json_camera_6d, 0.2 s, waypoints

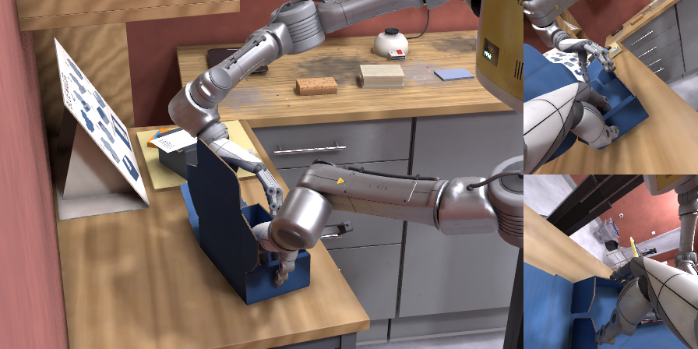R -33 73 1627, -2 100 4, 98 3 -20, 101, tips 9 -6 133, 24 111 135, 6 112 135, -11 113 132. L 25 183 1491, -3 84 55, 41 51 -75, 6, tips 17 -40 132, 25 -61 133, 6 -62 133, -10 -61 131. Base. Camera 911, -1 -88 -47
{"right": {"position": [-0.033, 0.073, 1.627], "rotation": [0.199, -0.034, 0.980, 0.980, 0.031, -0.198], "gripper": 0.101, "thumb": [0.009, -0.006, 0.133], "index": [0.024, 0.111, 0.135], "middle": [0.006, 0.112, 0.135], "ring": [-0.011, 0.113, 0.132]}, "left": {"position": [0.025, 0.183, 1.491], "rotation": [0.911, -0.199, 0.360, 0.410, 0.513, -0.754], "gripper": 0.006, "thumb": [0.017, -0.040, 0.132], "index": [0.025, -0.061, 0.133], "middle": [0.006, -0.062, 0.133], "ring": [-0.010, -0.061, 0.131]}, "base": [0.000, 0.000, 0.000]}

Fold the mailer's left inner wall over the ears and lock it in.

{"right": {"position": [-0.035, 0.083, 1.632], "rotation": [0.191, -0.046, 0.980, 0.980, 0.060, -0.188], "gripper": 0.097, "thumb": [0.010, -0.006, 0.134], "index": [0.022, 0.098, 0.138], "middle": [0.011, 0.118, 0.135], "ring": [-0.011, 0.113, 0.132]}, "left": {"position": [0.025, 0.193, 1.498], "rotation": [0.912, -0.199, 0.360, 0.411, 0.400, -0.820], "gripper": 0.000, "thumb": [0.008, -0.067, 0.120], "index": [0.022, -0.047, 0.127], "middle": [0.006, -0.058, 0.132], "ring": [-0.010, -0.059, 0.130]}, "base": [0.000, 0.000, 0.000]}
